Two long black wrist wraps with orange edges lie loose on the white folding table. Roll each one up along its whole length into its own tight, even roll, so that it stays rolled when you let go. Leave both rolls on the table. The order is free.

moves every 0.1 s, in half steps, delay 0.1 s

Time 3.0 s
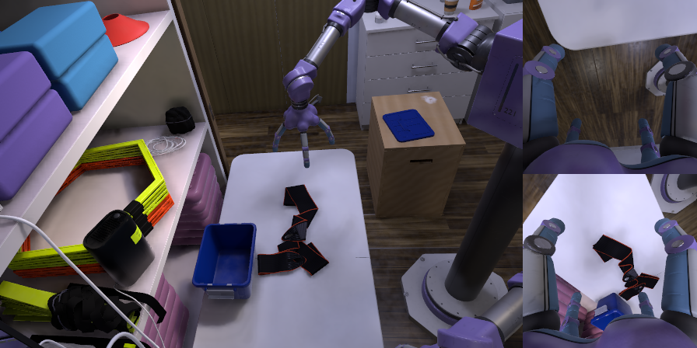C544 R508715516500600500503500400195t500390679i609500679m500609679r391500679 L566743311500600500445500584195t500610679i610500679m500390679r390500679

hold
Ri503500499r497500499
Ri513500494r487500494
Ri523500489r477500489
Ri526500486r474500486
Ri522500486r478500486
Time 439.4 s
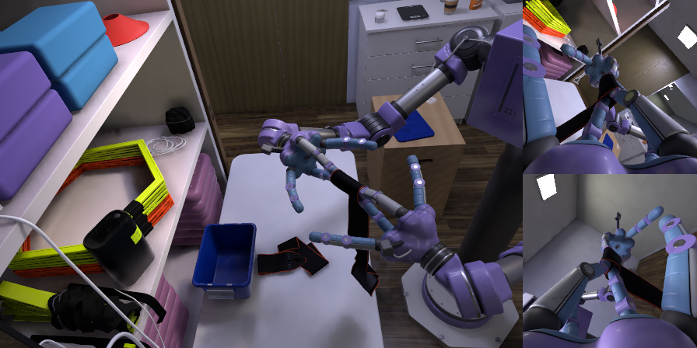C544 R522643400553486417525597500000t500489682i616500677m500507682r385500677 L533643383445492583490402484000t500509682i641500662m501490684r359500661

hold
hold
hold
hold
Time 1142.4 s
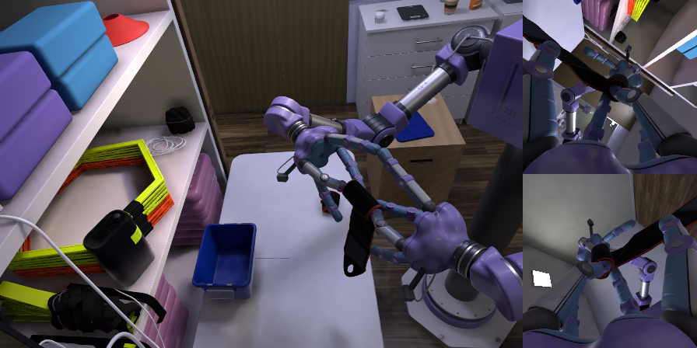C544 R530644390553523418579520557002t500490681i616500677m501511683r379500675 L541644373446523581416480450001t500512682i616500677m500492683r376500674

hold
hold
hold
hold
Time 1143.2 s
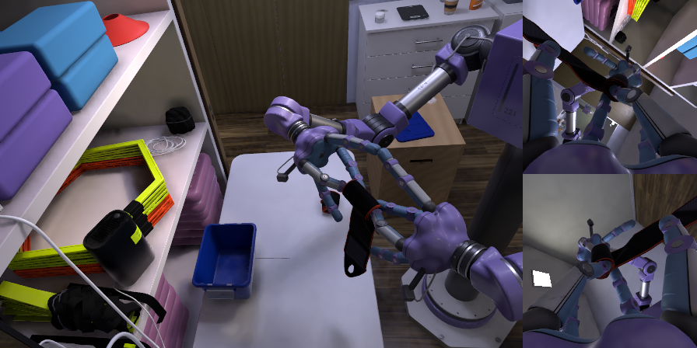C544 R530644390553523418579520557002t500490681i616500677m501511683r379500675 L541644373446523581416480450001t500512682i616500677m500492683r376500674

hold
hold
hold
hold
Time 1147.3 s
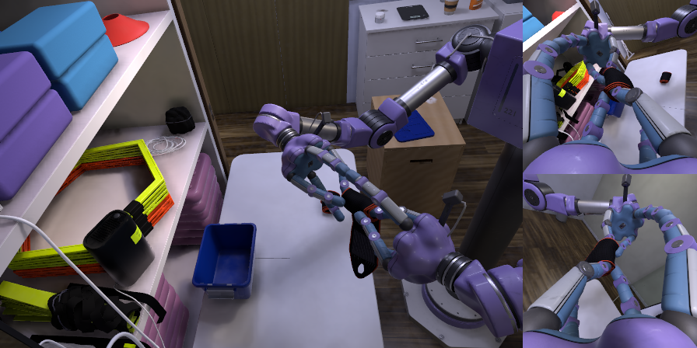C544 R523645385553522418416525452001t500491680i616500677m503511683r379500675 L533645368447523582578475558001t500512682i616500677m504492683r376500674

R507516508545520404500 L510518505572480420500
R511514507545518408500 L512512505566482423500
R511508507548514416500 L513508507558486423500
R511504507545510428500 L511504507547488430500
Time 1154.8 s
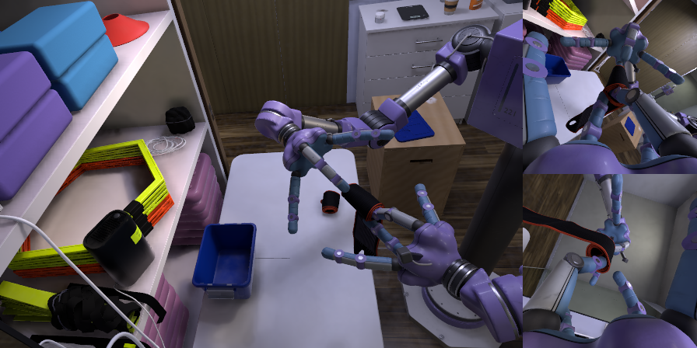C544 R525638385554514417473410467024t500479679i646500657m500522679r354500657 L538648370446515583492401512001t500511682i630500669m505490684r367500668

R519500511444486583500
R517502511446486582500
R515508511448484584500
R515510511449484588500
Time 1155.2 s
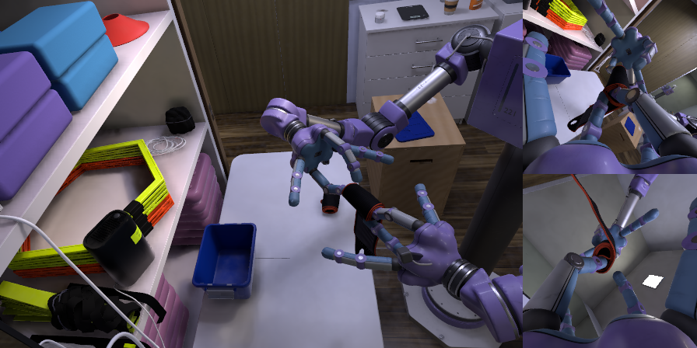C544 R529638387554514417535407507024t500479679i646500657m500522679r354500657 L538648370446514583492401512001t500511682i630500669m505490684r367500668

R513512509451482592500
R511514507455480596500t500500501
R506516506453480590500
R502516506450478580500
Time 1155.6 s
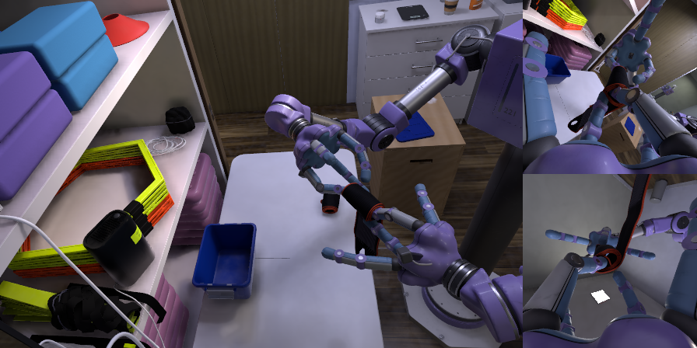C544 R531641389553521418580457541023t500479679i646500657m500522679r354500657 L538648370446515583492401512001t500511682i630500669m505490684r367500668

R498516504457482566500t500499500
R498512502468486551500t500506500m500495500
R500508502480492530500
R498504500t500506500m500495500
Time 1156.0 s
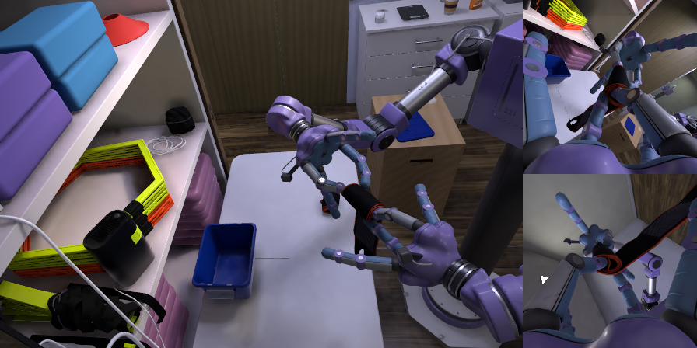C544 R532644390553522418581515557022t500480679i646500657m500521679r354500657 L538648370446515583492401512001t500511682i630500669m505490684r366500668

Rt500506499m500494499
Rt500506500m500494500
Rt500506500m500494500
Rt500506500m500494500
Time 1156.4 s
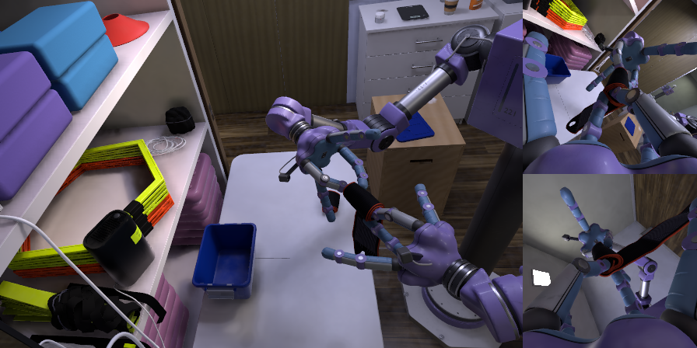C544 R531644390553522418579520557008t500488679i646500657m500515679r354500657 L538648370446515583492401512001t500511682i630500669m505490684r366500668

Rt500507499m500492499
Rt500509499m500491498
Rt500508497i500500501m500491495r501500501
Rt500512494i497500503m499485492r505500504
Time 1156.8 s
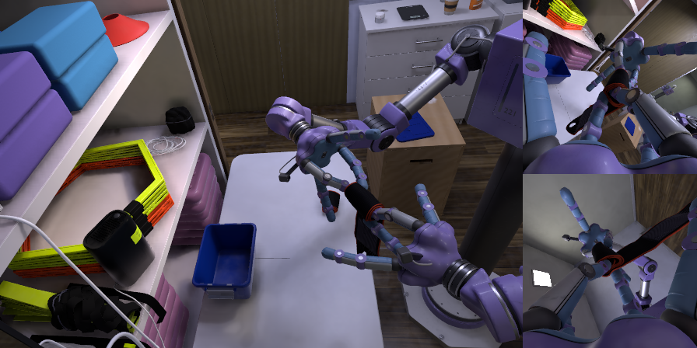C544 R531644390553522418579520557005t500490682i646500657m501514682r354500657 L538648370446515583492401512001t500511682i630500669m505490684r366500668

Rt500514492i492500506m499480489r507500506
Rt500514493i492500506r508500506
Ri492500506r508500506
R498502500i492500506r508500506
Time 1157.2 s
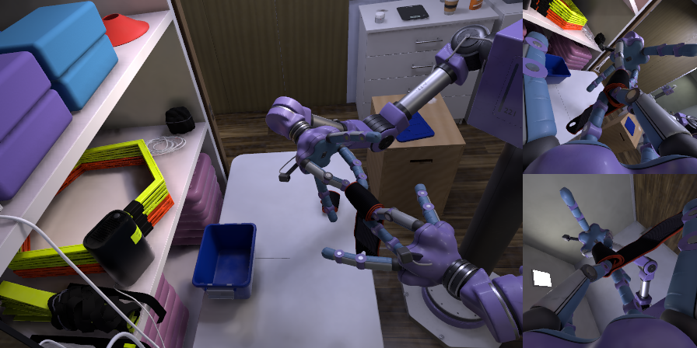C544 R531644390553522418580520557004t500492682i639500663m501515682r360500662 L538648370446515583492401512001t500511682i630500669m505490684r366500668

R496502500i492500505r508500505
Ri492500505r508500505
R498500500i492500505r508500505
R496500500i492500504r508500505
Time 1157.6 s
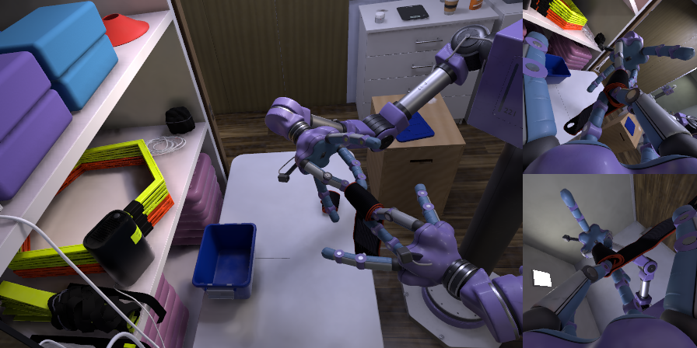C544 R531645390553522418579520557003t500492682i630500669m501515682r370500669 L538648370446515583492401512001t500511682i630500669m505490684r366500668

R496500498i492500504r509500505
R496500498i493500504r509500504
Rr507500504
Ri496500503r505500502
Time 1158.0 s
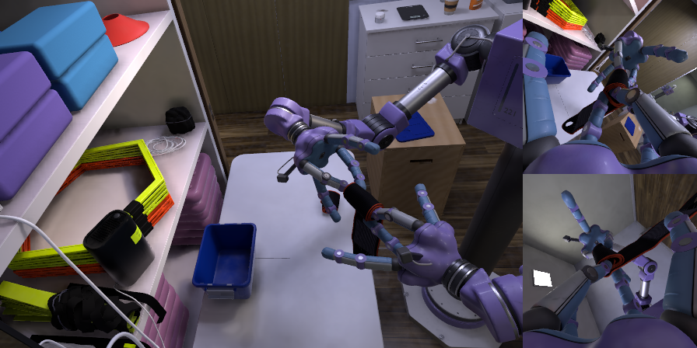C544 R530645390553522418579520557003t500492682i621500674m501515682r380500675 L538648370446515583492401512001t500511682i630500669m505490684r366500668

Ri496500502
hold
hold
hold
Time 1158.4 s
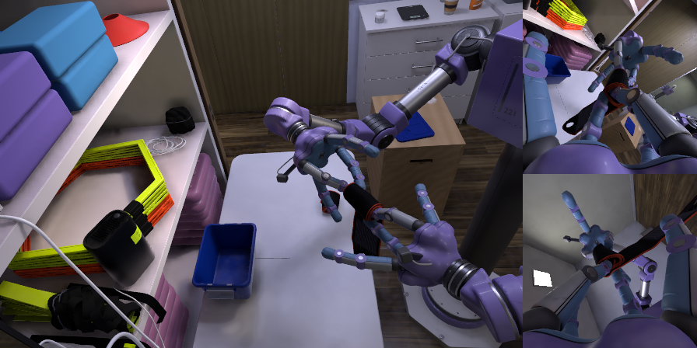C544 R530645390553522418580520557003t500492682i616500677m501515682r385500677 L538648370446515583492401512001t500511682i630500669m505490684r366500668

hold
hold
hold
hold
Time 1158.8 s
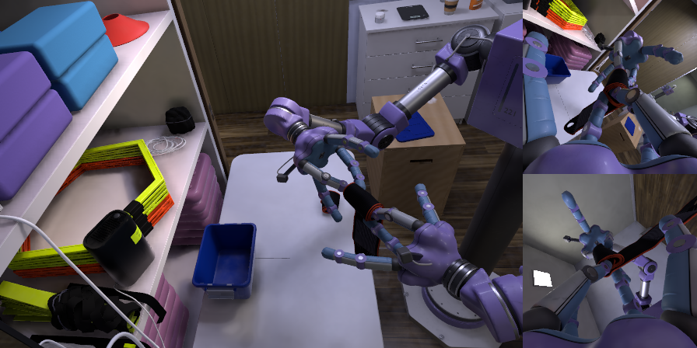C544 R530645390553522418580520557003t500492682i616500677m501515682r385500677 L538648370446515583492401512001t500511682i630500669m505490684r366500668

hold
hold
hold
hold
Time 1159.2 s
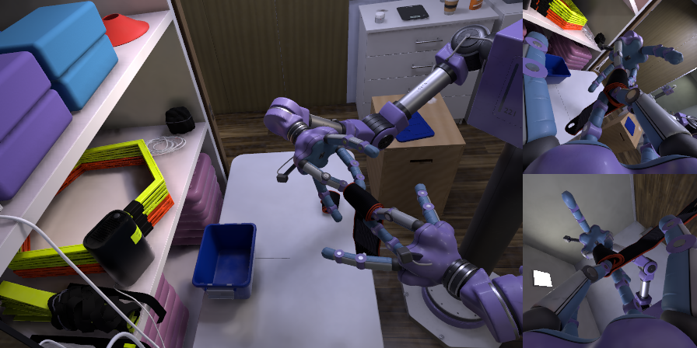C544 R530645390553522418580520557003t500492682i616500677m501515682r385500677 L538648370446515583492401512001t500511682i630500669m505490684r366500668

hold
hold
hold
hold
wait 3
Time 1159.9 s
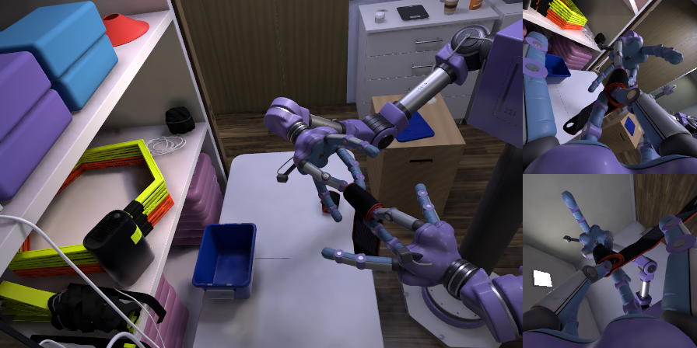C544 R530645390553522418580520557003t500492682i616500677m501515682r385500677 L538648370446515583492401512001t500511682i630500669m505490684r366500668

hold
L498500502r495500496
Lt500494496i503500498m495509496
L498502502t500503498i510500493m495499498r491500493
L498502500498500504500t500509497i514500489m495496493r491500492
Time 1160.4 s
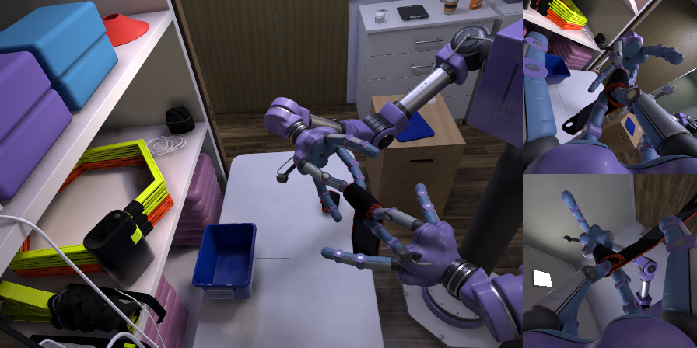C544 R530645390553522418580520557003t500492682i616500677m501515682r385500677 L537648371446515583492401512001t500511682i631500669m505490684r365500667

L496502498487502519500t500512498m495492494r491500493
L494500496475506538500t500510498i508500494m497483497r495500496
L490496495462510557500t500505500m499487501r495500496
L487492493455512570500t500500501m500493502r497500497
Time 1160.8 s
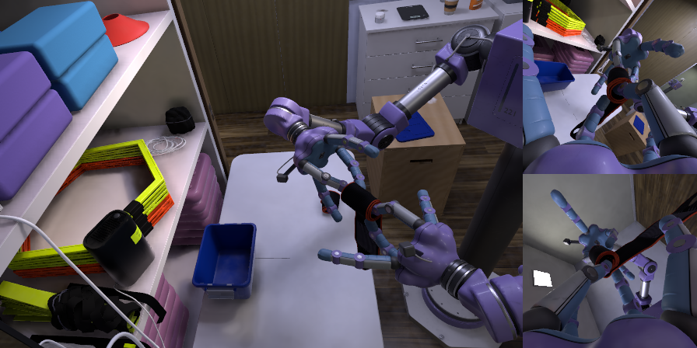C544 R530645390553522418580520557003t500492682i616500677m501515682r385500677 L537649370446514583506402521018t500522679i645500658m500484677r357500660

L485488491444516575500t500499501m500500501
L483484491432518578500t500498500r498500498
L486480495430520580500r496500496
L490480499436520579500
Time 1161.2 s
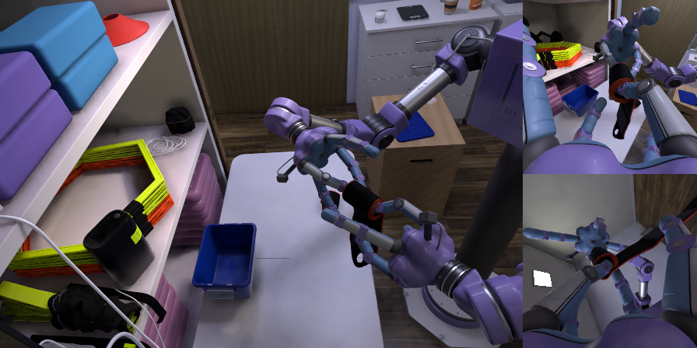C544 R530645390553522418580520557003t500492682i616500677m501515682r385500677 L533646369447518582557436551025t500522679i646500657m500478679r357500661

L492480499442520581500
L496480500444522581500
L498480504446522582500r497500497
L502482506450520582500
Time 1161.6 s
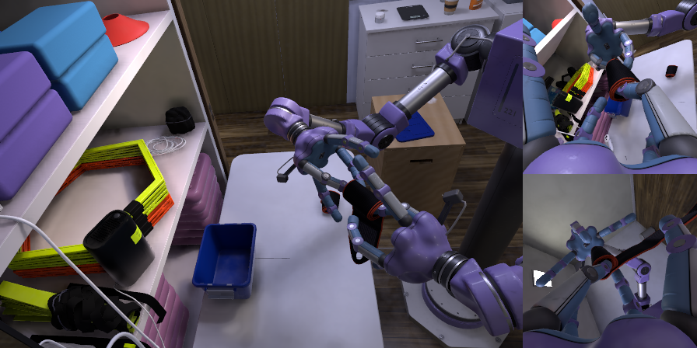C544 R530645390553522418580520557003t500492682i616500677m501515682r385500677 L532642368447523581584505554024t500522679i646500658m500478679r357500660

L507486508454520584500
L509488507456518584500
L511490507456516584500r497500497
L515490509454516584500
